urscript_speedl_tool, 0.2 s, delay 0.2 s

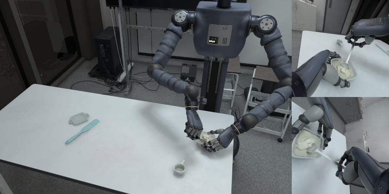R 173 871 849, -43 87 -24, 49 0 -87, 0, tips 18 36 106, 19 54 108, 7 44 69, -10 41 61, -22 40 56. L 276 928 892, -74 57 36, 44 0 90, 81, tips 16 2 125, 21 -96 126, 4 -92 125, -12 -90 121, -27 -89 109. Camera 964, -2 59 81, 100 4 0

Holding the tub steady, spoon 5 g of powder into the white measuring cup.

speedl(in_tool([0.001, -0.002, 0.068, -0.03, 0.85, 0.01]), a=5) # right
rq_move(254) # right
set_thumb([0.000, 0.000, 0.000]) # right
set_index([0.002, -0.005, -0.003]) # right
set_middle([0.000, 0.000, 0.000]) # right
set_ring([0.000, 0.000, 0.000]) # right
set_little([0.000, 0.000, 0.000]) # right
speedl(in_tool([0.000, 0.000, 0.000, 0.00, 0.00, 0.00]), a=5) # left
rq_move(78) # left
set_thumb([0.000, 0.000, 0.000]) # left
set_index([0.000, 0.000, 0.000]) # left
set_middle([0.000, 0.000, 0.000]) # left
set_ring([0.000, 0.000, 0.000]) # left
set_little([0.000, 0.000, 0.000]) # left
